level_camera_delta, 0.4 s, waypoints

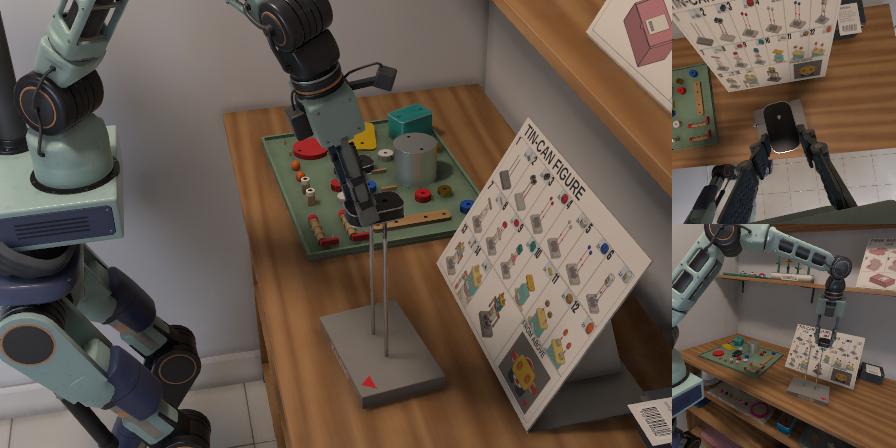R 4 705 1154, 24 97 8, 32 0 -95, 45. Base. Camera 1012, -2 54 84, 100 4 0

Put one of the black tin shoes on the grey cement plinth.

R500508498500501501490 B500500500
